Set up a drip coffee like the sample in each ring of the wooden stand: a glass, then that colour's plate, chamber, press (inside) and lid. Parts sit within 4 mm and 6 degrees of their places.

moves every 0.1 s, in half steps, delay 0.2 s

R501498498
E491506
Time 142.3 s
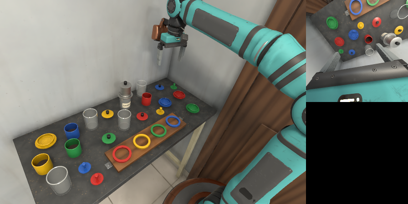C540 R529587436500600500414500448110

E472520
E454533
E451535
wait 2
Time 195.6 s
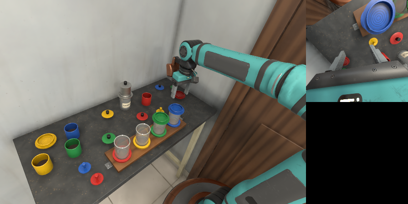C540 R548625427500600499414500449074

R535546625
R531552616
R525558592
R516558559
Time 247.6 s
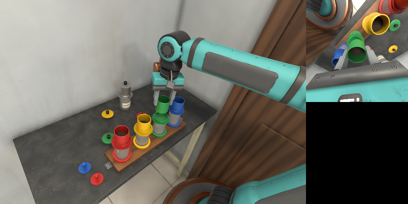C540 R522608383500600500402500481050

hold
hold
hold
hold
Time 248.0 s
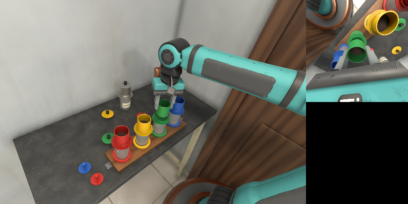C540 R523612384500600500402500481050

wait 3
R500498498
hold
hold
R500510498
R500520498
R500526498
R502526498
R502522498
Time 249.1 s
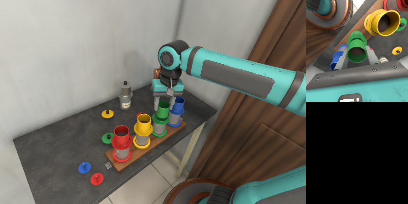C540 R523614384500600500402500481050

R502520498
R500514498
R500510498
hold
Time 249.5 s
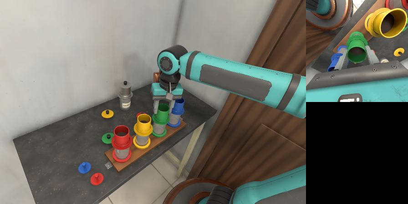C540 R523619384500600500402500481050

hold
hold
R502500498500500500517
hold
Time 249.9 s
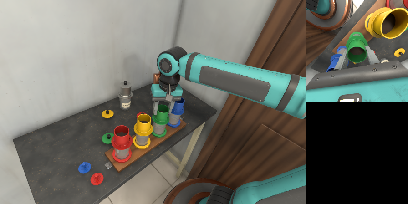C540 R523620384500600500402500481050

hold
hold
R500494498
R500476498
R500454500
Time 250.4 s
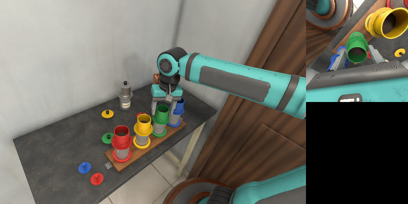C540 R523620384500600500402500481067

R503432507
R503420517
R505428538
R507446560
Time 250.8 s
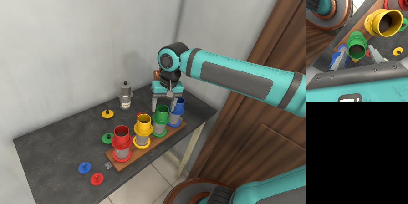C540 R523614384500600500402500481067

R511474590
R514496607
R513518611
R513534602
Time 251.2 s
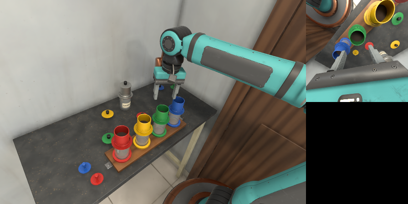C540 R524605393500600500402500481067

R511554590
R509570577
R508590563
R509606549
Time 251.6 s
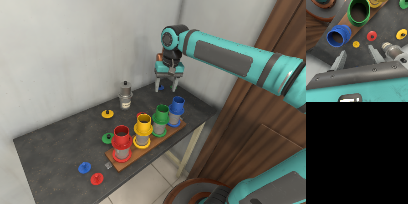C540 R526609410500600499402500481067

R506614534
R506614524
R504596511
R501574504
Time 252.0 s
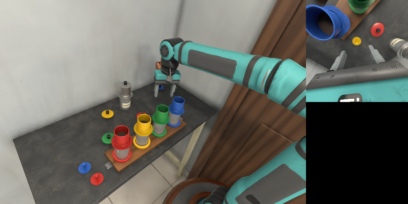C540 R527623419500600499402500481067

R502544500
hold
hold
hold
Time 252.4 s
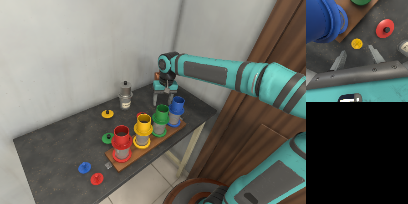C540 R527640421500600500402500481067

R500498498
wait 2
R500514498500500500461
R500528498
R502538498
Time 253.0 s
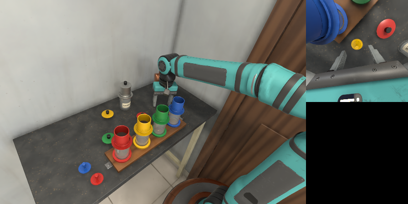C540 R527640421500600500402500481067

R502536500
R502528500
R500520500
hold
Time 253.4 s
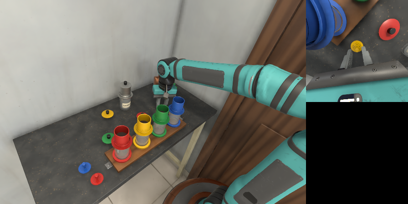C540 R527646421500600500402500481028

R500504498
hold
hold
hold
